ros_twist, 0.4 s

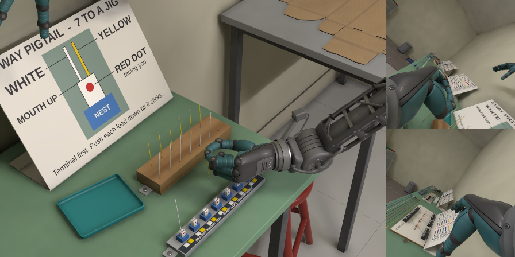R 517 -79 404, 41 7 -91, 90 15 41, 96, tips 15 -12 123, 21 106 124, 4 106 125, -13 107 122. L 268 130 140, 49 -87 0, -86 -49 -12, 0, tips 18 -40 106, 19 -50 108, 7 -44 66, -10 -41 59. Base. Camera 830 818 941, -47 -61 -64, -79 62 -1

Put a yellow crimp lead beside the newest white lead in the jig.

right_twist: {linear: {x: 0.000, y: 0.000, z: 0.000}, angular: {x: 0.00, y: 0.00, z: 0.00}}
right_gripper: {position: 0.096}
right_thumb: {thumb_x: 0.000, thumb_y: 0.000, thumb_z: 0.000}
right_index: {index_x: 0.000, index_y: 0.000, index_z: 0.000}
right_middle: {middle_x: 0.000, middle_y: 0.000, middle_z: 0.000}
right_ring: {ring_x: 0.000, ring_y: 0.000, ring_z: 0.000}
left_twist: {linear: {x: 0.181, y: 0.124, z: -0.002}, angular: {x: 0.03, y: 0.00, z: 0.01}}
left_gripper: {position: 0.000}
left_thumb: {thumb_x: 0.000, thumb_y: 0.000, thumb_z: 0.000}
left_index: {index_x: 0.000, index_y: 0.000, index_z: 0.000}
left_middle: {middle_x: 0.000, middle_y: 0.000, middle_z: 0.000}
left_ring: {ring_x: 0.000, ring_y: 0.000, ring_z: 0.000}
cmd_vel: {linear: {x: 0.000, y: 0.000}, angular: {z: 0.000}}
